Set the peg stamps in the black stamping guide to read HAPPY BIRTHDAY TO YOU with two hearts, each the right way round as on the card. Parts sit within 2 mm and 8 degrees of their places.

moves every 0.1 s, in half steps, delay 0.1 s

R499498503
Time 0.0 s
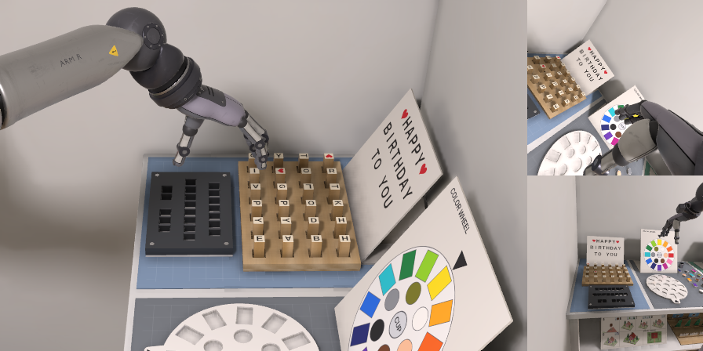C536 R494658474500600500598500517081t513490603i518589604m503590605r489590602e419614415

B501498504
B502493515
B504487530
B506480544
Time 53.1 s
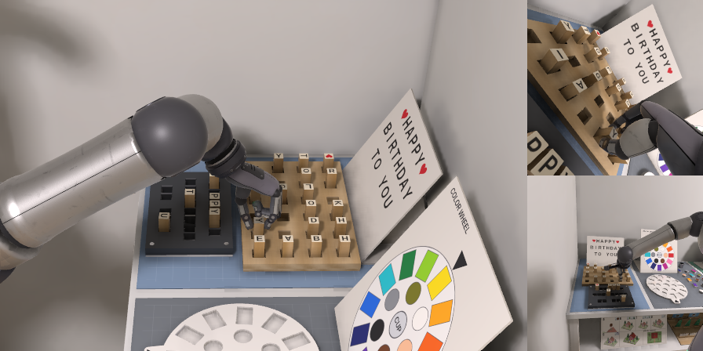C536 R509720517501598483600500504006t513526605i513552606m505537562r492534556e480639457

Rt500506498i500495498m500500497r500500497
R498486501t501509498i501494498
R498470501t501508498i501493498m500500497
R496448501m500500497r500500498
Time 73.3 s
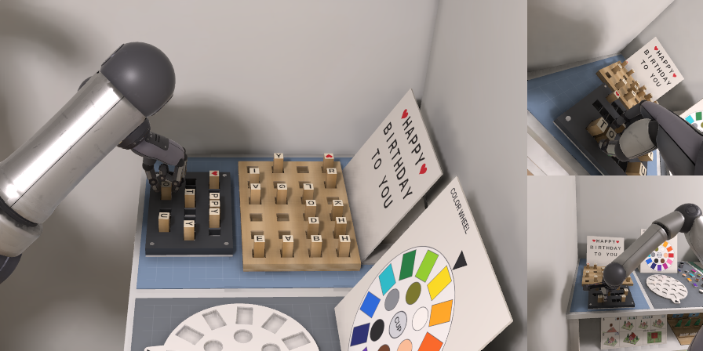C536 R471719539500600499600500504010t513522605i513553606m506537556r492535550e469633478

R503444497502496499500m500499503r500499503
R520454490500484500500t500499500i500504500r500499504e513486452
R539472478500470500500m500499503r500499504e527498431
R566488465500452500500e543510401
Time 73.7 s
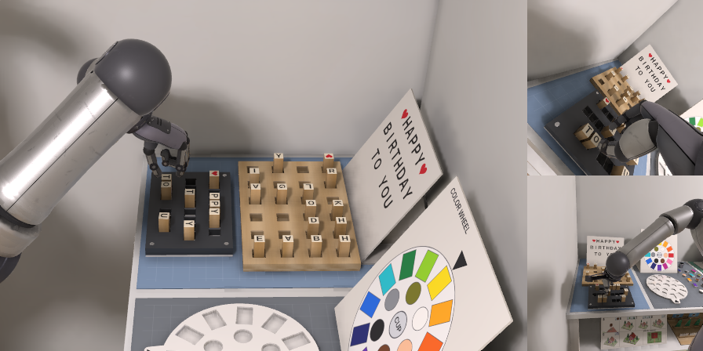C536 R474711537500600499599500512013t513521605i512557606m506536559r492534553e470631471

R587496453500434500500m500500502r500500502e548524370
R606498441500418500500e549542341
R618498434500408500500m499500502e538558330
R616500435500410500500m499501501e519552353
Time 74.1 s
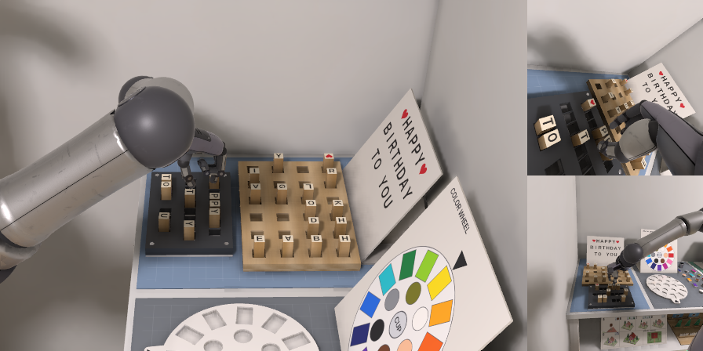C536 R491710528499600499584501554014t512521605i513558606m506536561r492534555e478637446

R606500441502416499500m500501501e507550386
R598498449501422497500m500501501e506556412
R595498452501426497500e512570433
R596500449501428497500
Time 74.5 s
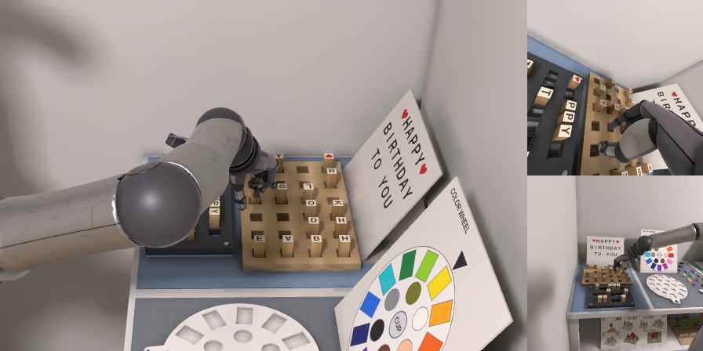C536 R509710519499600499550501587014t512521605i513559606m505537562r492534555e480647429

R596504449501428497500
R594508450501428497500
R581510455501434497500
R560510468502448499500
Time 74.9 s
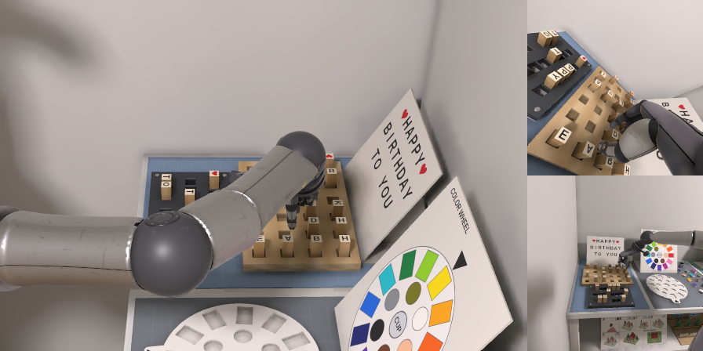C536 R526712510500600499511501599014t512521605i513559606m505537562r492534555e483658427

R537506479502464499500
R518502491
hold
hold
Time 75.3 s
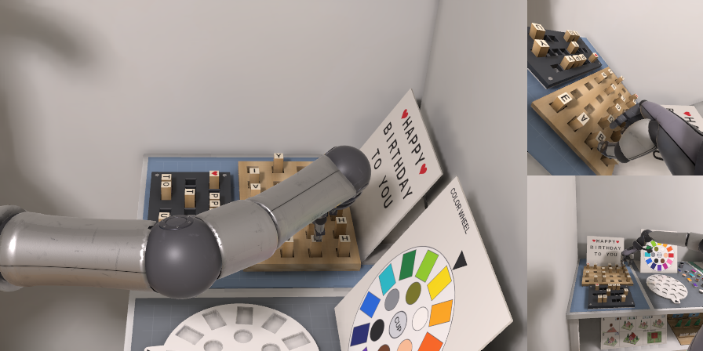C536 R531713507500600500495500600014t512521605i513559606m505537562r492534555e485660430

hold
R498510501
R498522501
R497532499
R498534501t500502499i500496499
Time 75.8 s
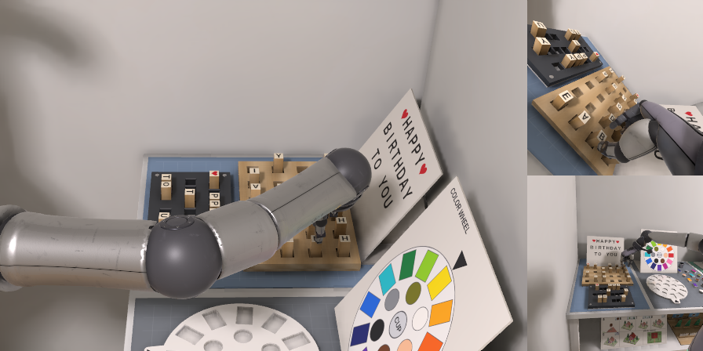C536 R531715507500600500495500600014t512521605i513559606m505537562r492534555e485661430

R498528501t500502500
R498520501t500505500i500494500
R498510501i500495500
Rt500505500i500495500
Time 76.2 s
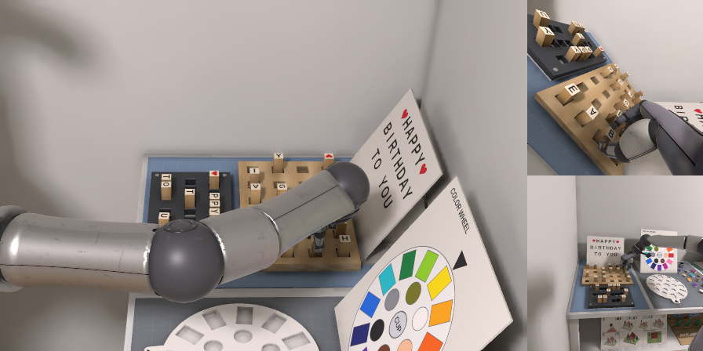C536 R531720507500600500495500600009t513524605i513554606m505537562r492534555e486663430

Rt500505500i501494500
Rt500502499i500497499
Rt501506498i501493498m500500498r500500499
R498496501m500500497r500500497
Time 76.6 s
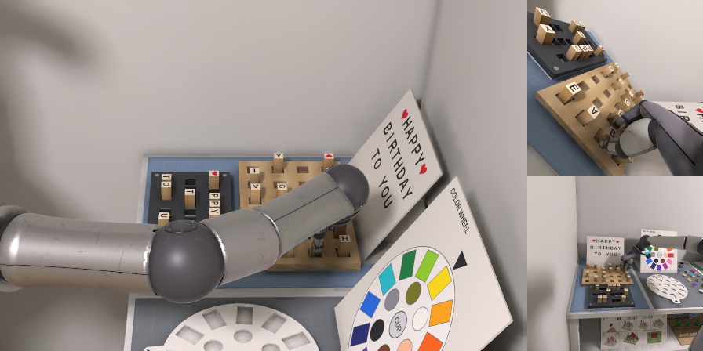C536 R531720507500600500495500600006t512526605i513551606m505537562r492534555e486663430

R498484501t501508498i501493498
R498468501m500500497
R498450501m500500497r500500498
R496436501500502500500
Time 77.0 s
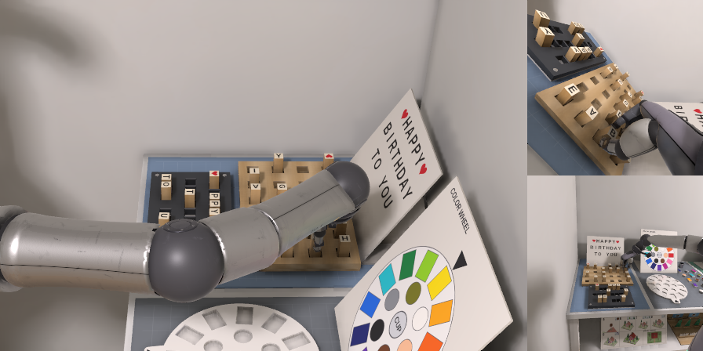C536 R531717507500600500495500600005t513526604i513551606m505537559r492534553e485661430

R490438506500508500500
R479448517500516500500m500500498r500501498
R460468531497532499500e488476485
R445484545498548501500e486472486
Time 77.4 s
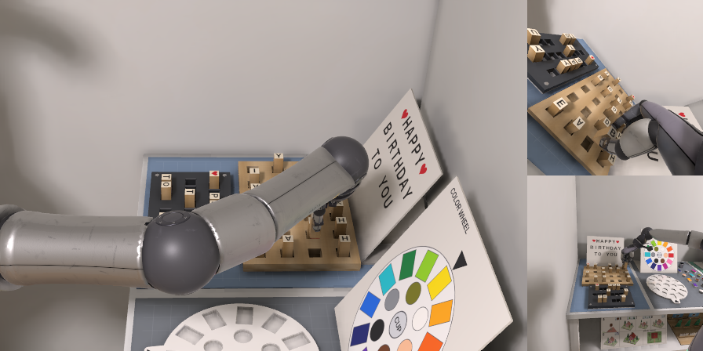C536 R529708508500600500501500600005t513526604i513551606m505537557r492534550e484657429

R427494561500562500500e482452498
R416496572502570499500e475420525
R411496574502574499500e467394554
R412496571502574499500e459384581
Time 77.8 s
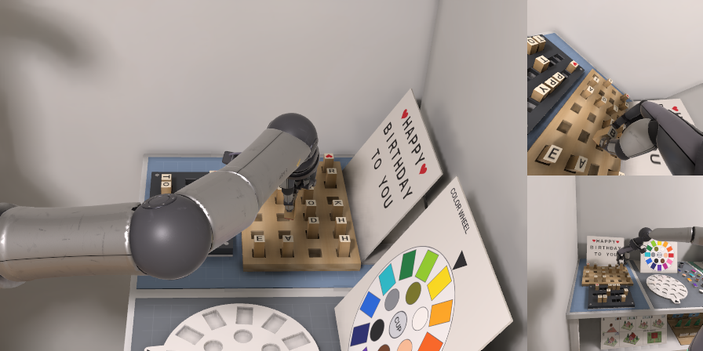C536 R517707519500600499537501593005t513526604i513551606m505537556r492535550e480645432

R412498571503576501500e449390606
R409500575503580501500e443404628
R404500579503586501500e432420645
R403498581502586499500e425438654
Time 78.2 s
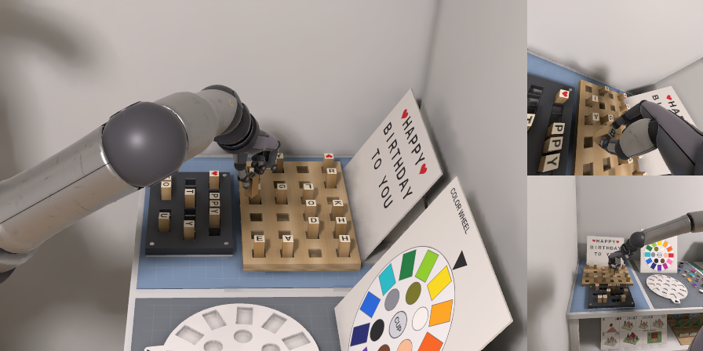C536 R502707531500600499574501567005t513526604i513551606m505537556r492535550e471627453

R407500580502584499500e424462650
R415502572502576499500e430486633
R425504562502566499500e442502609
R442504544502548499500
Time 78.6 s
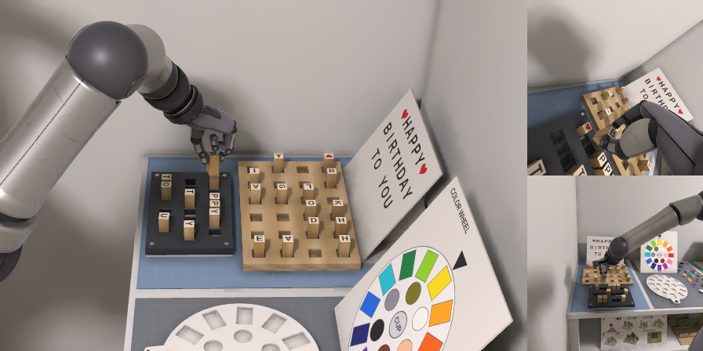C536 R487707545500600500597500524005t513526604i513551606m505537556r492535550e458623476

R460504531500532500500
R478502515500516500500
R490500506500508500500
hold
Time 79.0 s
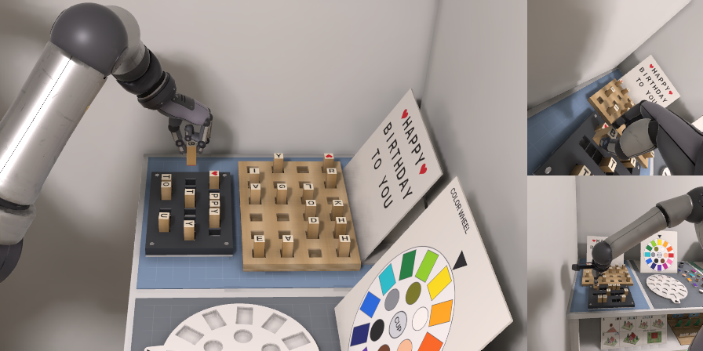C536 R480708550500600500600500506005t513526604i513551606m505537556r492535550e454624483

hold
R500500500
R500510500
R500522500499500498500
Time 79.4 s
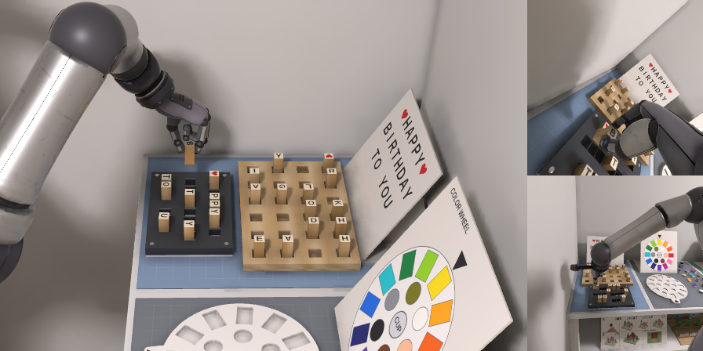C536 R480708550500600500600500505005t513526604i513551606m505537556r492535550e454624484

R499536498
R500542500
R500540500
R500532500e506514515
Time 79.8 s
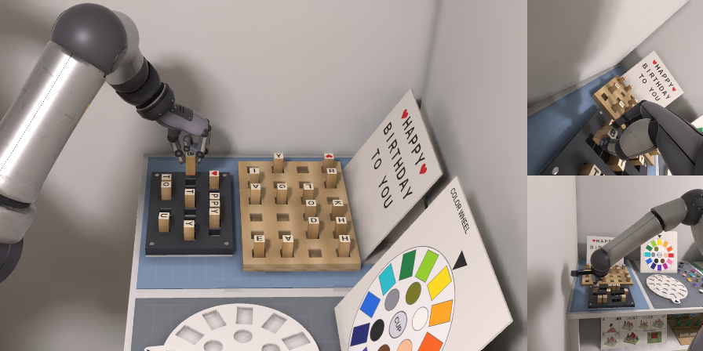C536 R480715550501600500600499505005t513526604i513551606m505537556r492535550e454626487

R499522498e506512510
R497518499e504510509
R498516501e501508508
R498516501e501508508
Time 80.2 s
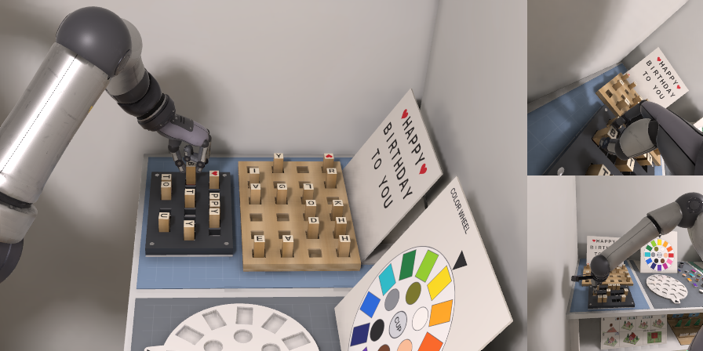C536 R480719550501600500600499505005t513526604i513551606m505537556r492535550e455628489

R498514501e501506508
R497510499e500506506
R497506499e500504504
Re501502502
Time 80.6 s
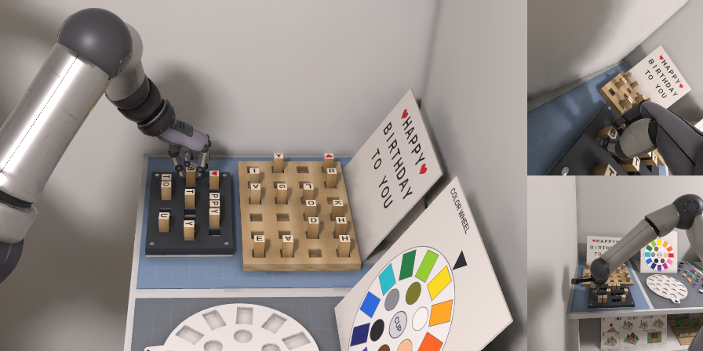C536 R480721550501600500600499505005t513526604i513551606m505537556r492535550e455629490

R500500500
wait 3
R498498501t500503499i500497499
Rt500501500i500499500
R498496501t500498500i500502500
R498494501t500497500i500503500
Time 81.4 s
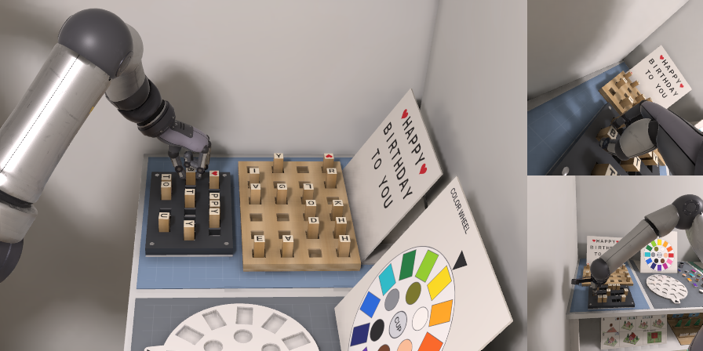C536 R480721550501600500600499505006t513525605i513551606m505537556r492535550e455629490

R497482499t500497500i500503500
R499468498
R499452498t500499500i499503500m500499502r500499503
R502446499499498498500t500498500i499504500m500499503r500499504
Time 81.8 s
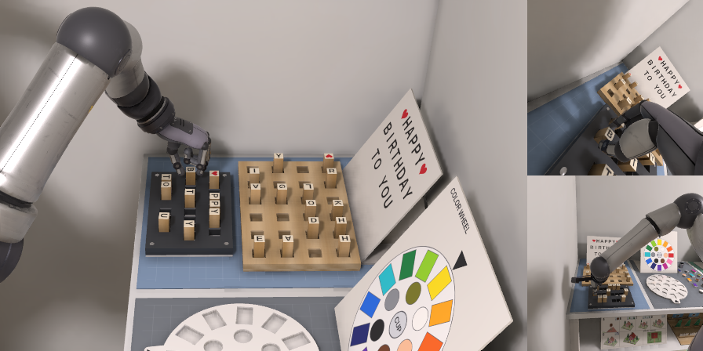C536 R480718550501600500600499505010t513523605i513554606m505537556r492535550e455627488

R515456500497488499500i500503500m500499504r500499504
R531472503495476498500m500499503r500500503e521498472
R551488504491460499500m500500502
R570496503488448498500m500500502
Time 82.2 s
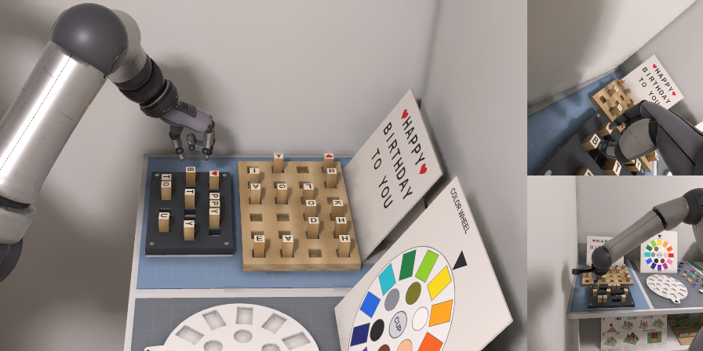C536 R483711550502600498599498514013t512521605i513557606m505536560r492534554e457626483

R585498503485434495500r500500501
R598498504484424493500
R607498505483416490500m500501501e570540449
R614498505484410487500
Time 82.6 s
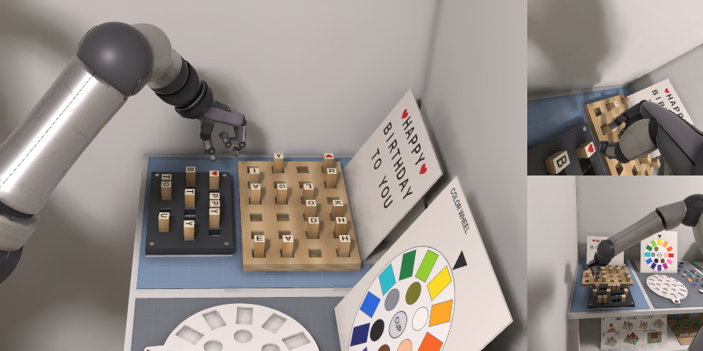C536 R499710550506599491586499551013t512521605i513558606m505536561r492534555e467630476

R615500502486408486500
R615500502489408483500
R610500502491412482500
R606500501493418481500
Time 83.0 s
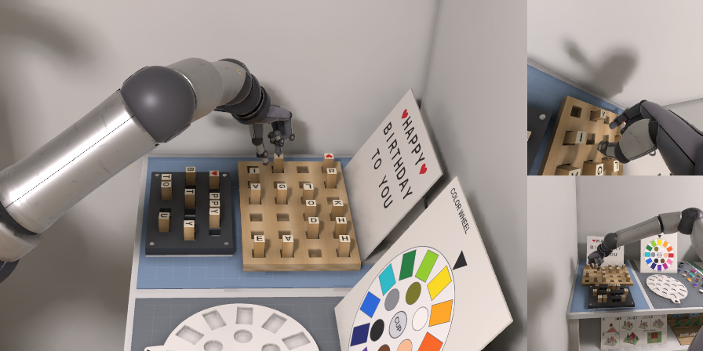C536 R519711551519598490547500588014t512521605i513558606m505537562r492534555e480643467

R594506499495428483500
R578510497498438484500
R557512497499452487500
R538510498500466489500
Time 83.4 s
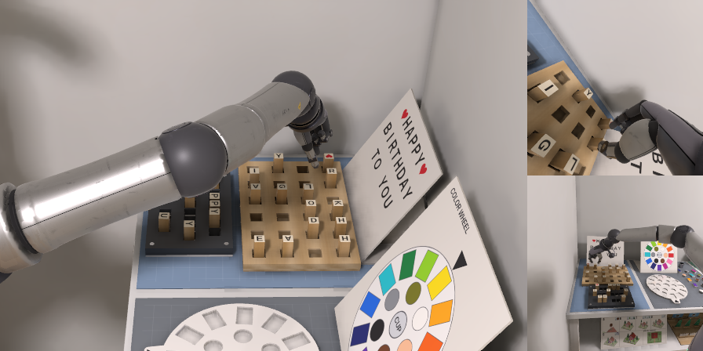C536 R535712551531595498507500600014t512521605i513558606m505537562r492534555e486658466

R520506501500480494500
hold
R500498500
hold
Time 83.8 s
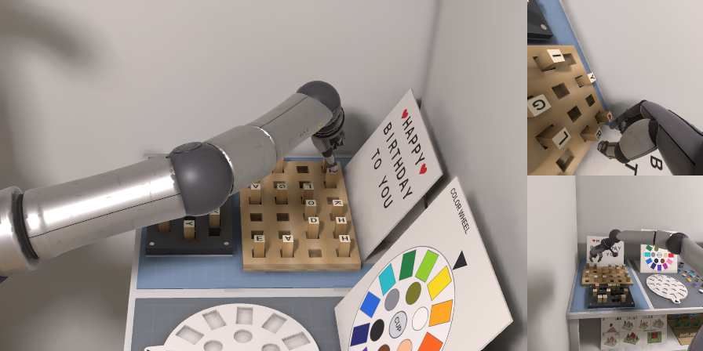C536 R540713551534594501495500600014t512521605i513558606m505537562r492534555e487662467

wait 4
R496496501
hold
hold
hold
R498510501
R498524501
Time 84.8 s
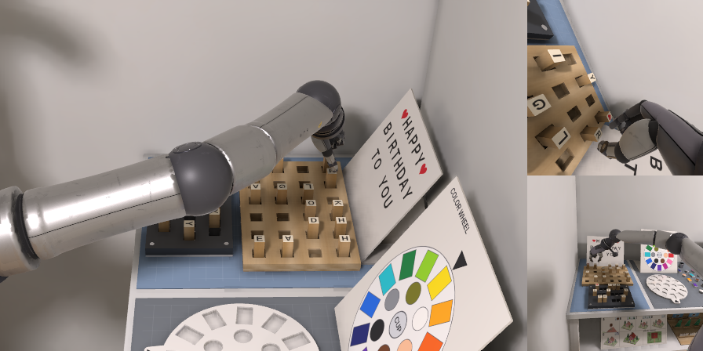C536 R539713551534594501495500600014t512521605i513558606m505537562r492534555e487662467

R498534501
R498534501t500501500i500497500
R497528499t501506499i501493498m500500499r500500499
R497518499t500504500i500495500m500500501r499500500
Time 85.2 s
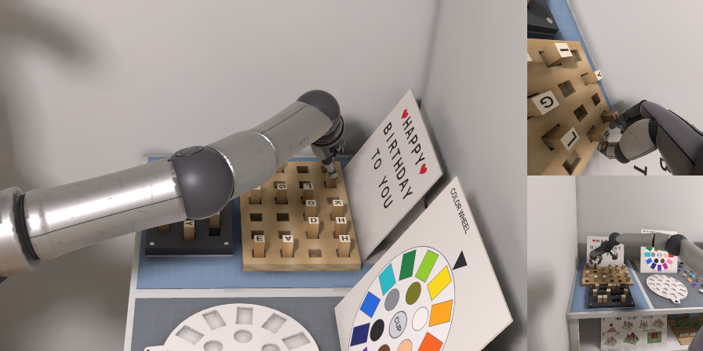C536 R540719551534594501495500600013t512521605i513556606m505537562r492534555e487664467

R498508501t500505500i500494500
Rt500503500m500500501r500500501
R496500501t500504500i500494500
Rt500503499i500496498m500500499
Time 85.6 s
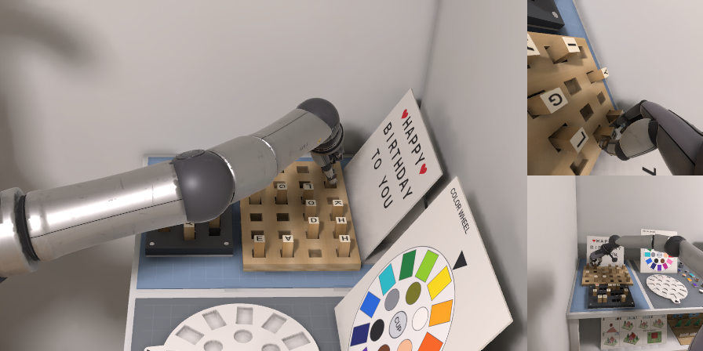C536 R540720551534594501495500600006t513525605i513551606m505536563r491534556e487665467

Rt500506498i501494497m500500497r500500498
R497496499t501506498
R497484499t501508498i501493498m500500497r500500497
R498468501m500500497e498492494
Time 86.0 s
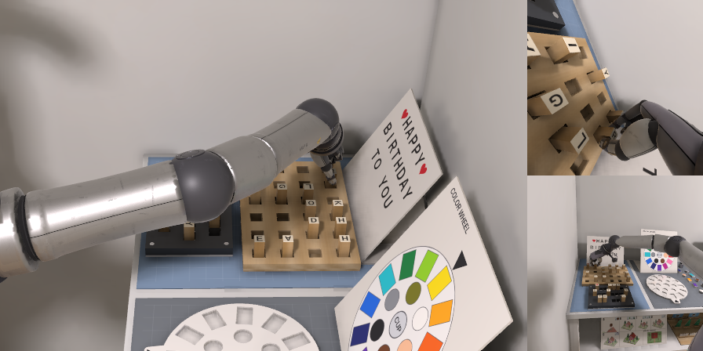C536 R539721551534594501495500600005t512526604i513550605m506537560r492534554e487664467

R498448501r500500498e498486494
R496434501502502499500
R487436499500508500500i501492498m500500498r500500498
R475448497500516500500
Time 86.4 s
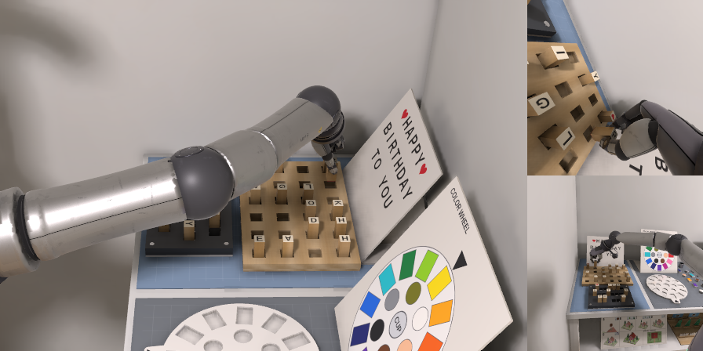C536 R539712552534594502496500600005t513526604i513550605m506537558r492534552e487661466

R455466494500532500500
R434482491500546500500m500500499r500501499
R412494489500560500500e446384510
R402498485498572501500e422374537
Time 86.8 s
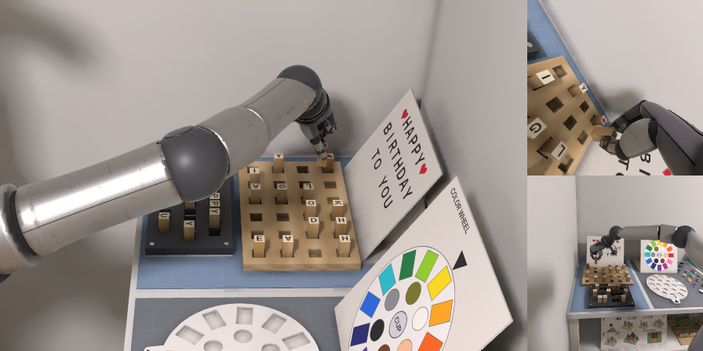C536 R531707550534594495516500599005t513526604i513550606m506537556r492534550e482646464

R391500480498584501500e403380560
R387498476500592500500
R383498475502596499500
R381498476502598499500
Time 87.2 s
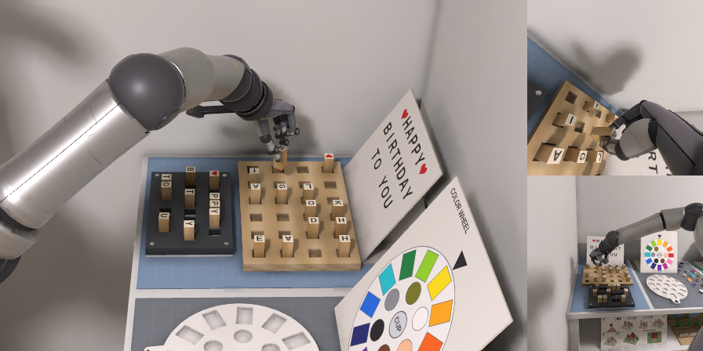C536 R513707546527594479560501580005t513526604i513550606m506537556r492535550e465628475

R382498478500594500500e419470566
R385500481500590500500e431486559
R396502483499580503500
R409504486499568503500
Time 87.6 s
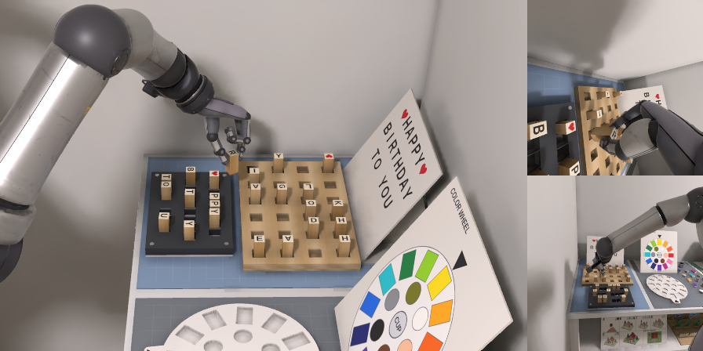C536 R493707542513594469593499537005t513526604i513550606m506537556r492535550e452624485

R430504491499552503500e474506532
R448504495499536503500e490508519
R471502496501522502500e501508508
hold
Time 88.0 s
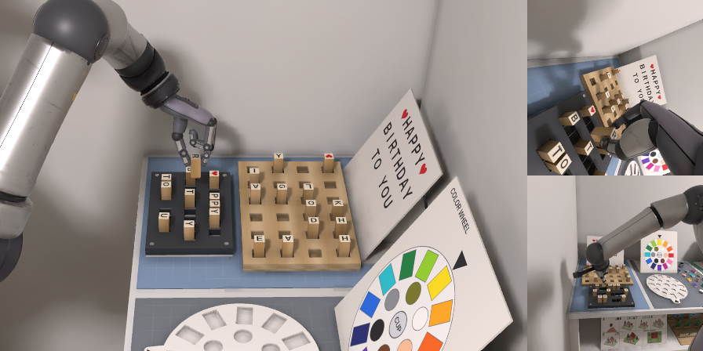C536 R481707540502594466600500507005t513526604i513550606m506537556r492535550e449624489

hold
R497500499498500501500
hold
hold
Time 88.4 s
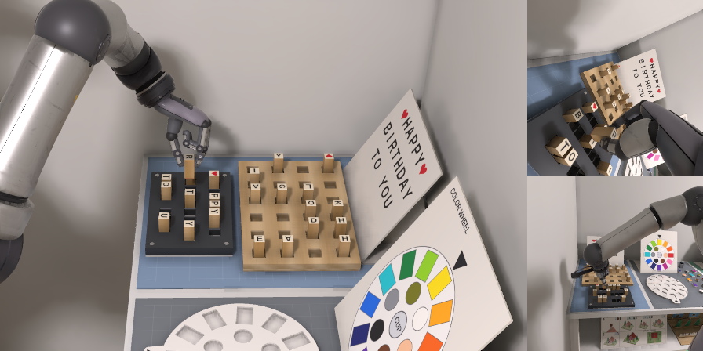C536 R480707540501594466600501505005t513526604i513550606m506537556r492535550e449625490

R500512500
R499524498
R501538497499502498500
R501544497
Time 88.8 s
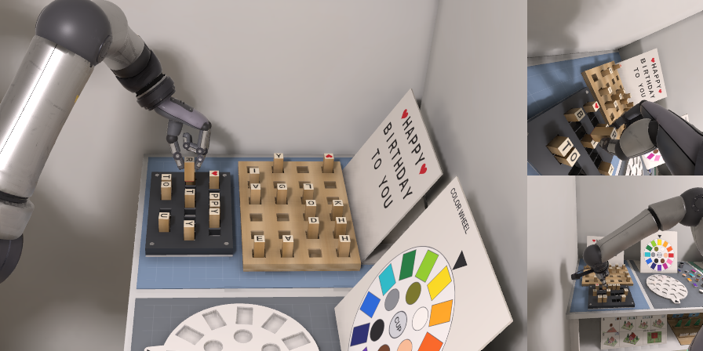C536 R480710540501594466600501505005t513526604i513550606m506537556r492535550e449626491

R500540500
R498532501
R500522500
R497520499
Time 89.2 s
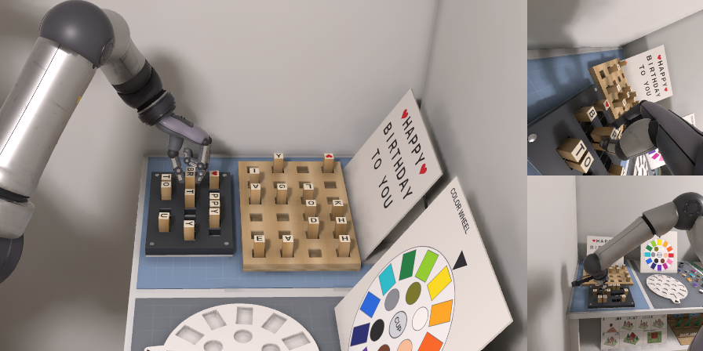C536 R481717540501594465600500504005t513526604i513550606m506537556r492535550e449629494

R498516501
R498516501
R500512500e508508503
R499510498
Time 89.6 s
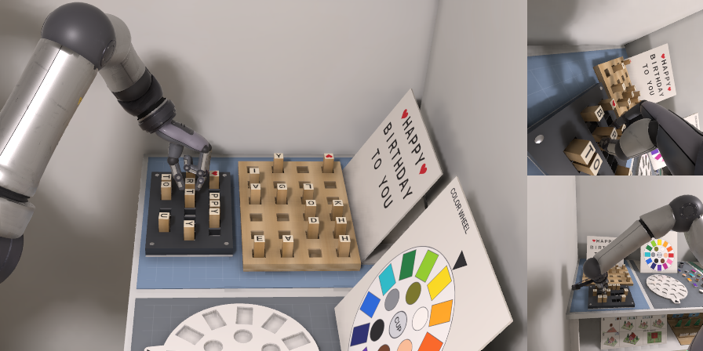C536 R481720540502594465600500504005t513526604i513550606m506537556r492535550e449630495

R499506498
hold
R498500501
hold
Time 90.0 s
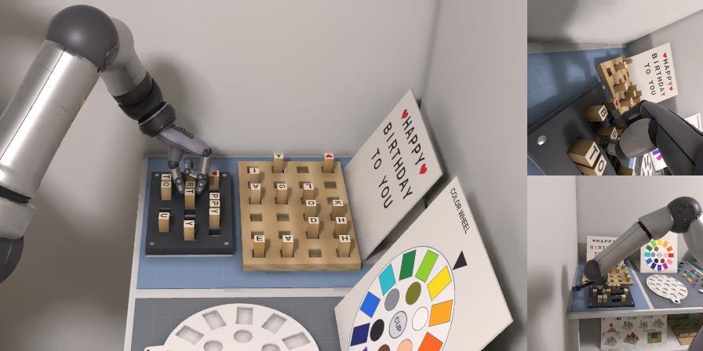C536 R481721540501594466600500504005t512526604i513550606m506537556r492535550e450631495

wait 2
Rt501505499i501494499
R498498501t500502500i500498500
Rt500499500i500501500
R498496501t500498500i500502500
R499484498t500497499i500503499
R499466498t500497500
R499450498i499504500m500500501r500500501
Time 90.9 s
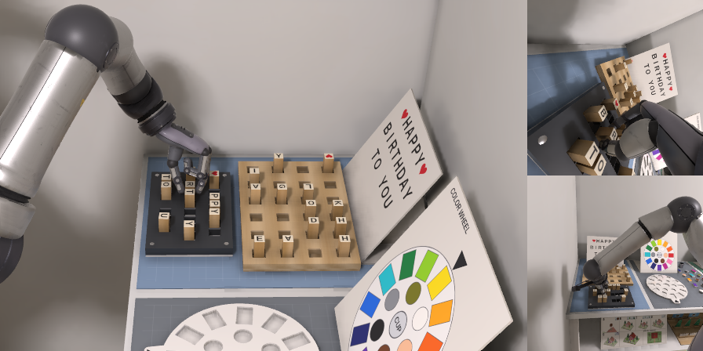C536 R481720540501594466600500504009t512523604i513553606m506537556r492535550e450629494

R501442497502496499500t500498500i499505500m500500502r500499503
R510454494504488500500i500504500m500501503r500499504
R525470488506476500500m500501503r500499504e515474457
R543486479507460502500m499501503e529476441
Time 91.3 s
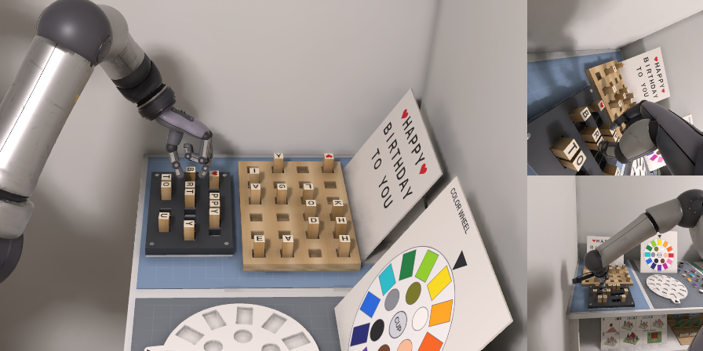C536 R482711539503594467600500508014t512521604i513557605m506537558r492534553e450625489

R558494473512446502500e539476424
R570498466515434505500r500500501e548478404
R579498460516424507500m500500501e560488386
R588498455514416509500e574506366
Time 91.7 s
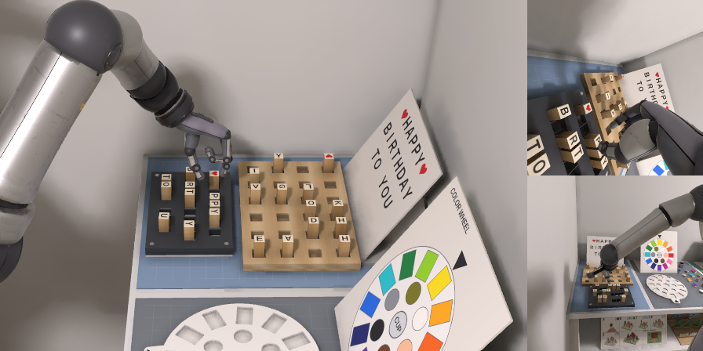C536 R493710535511596476592500540014t512521604i513558605m505538560r492534555e458621474

R591500453515412511500
R588500457514416514500m500499501
R580498462511424513500e584580368
R576498468509432512500e583610377
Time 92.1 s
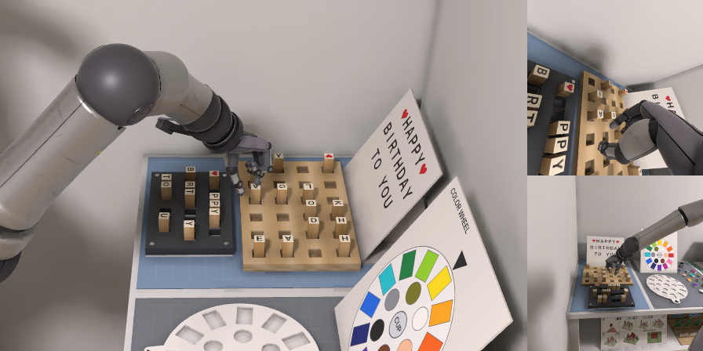C536 R508710527511599490560501580014t512521604i513558605m505537561r492534555e472628450

R574500469506434510500m500500501e575630395
R575502466504434511500m500500501
R572504465504436511500
R565508468504440511500
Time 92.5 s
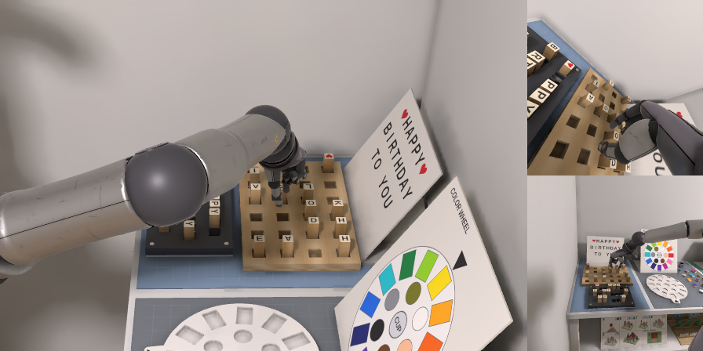C536 R521711522506600497526501597014t512521604i513558605m505537562r492534555e483650436

R551510476504450509500
R536510483503462507500
R519506493501478504500
R507502497
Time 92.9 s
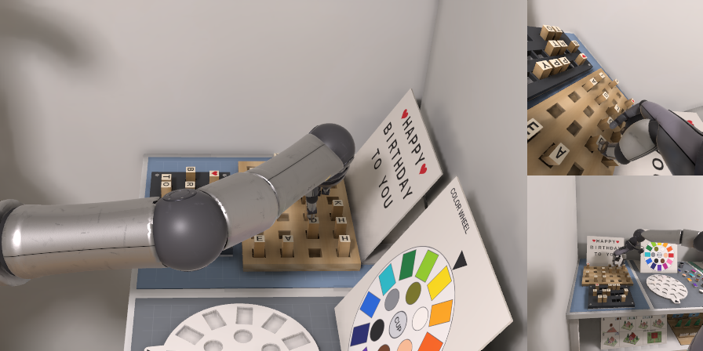C536 R530713518500600500498500600014t512521604i513558605m505537562r492534555e487658439

hold
hold
hold
R497510499
R496520500
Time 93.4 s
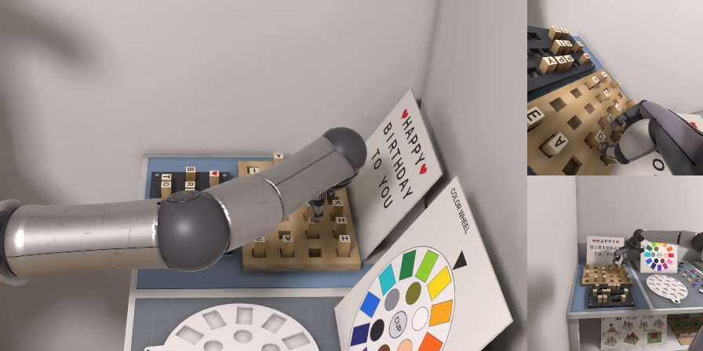C536 R531713518500600500495500600014t512521604i513558605m505537562r492534555e487659439

R497532499
R498532501t501502500i500497500
R498528501t501503500i500495499m500500499r500500499
R498520501i500497500m500500501r500501500
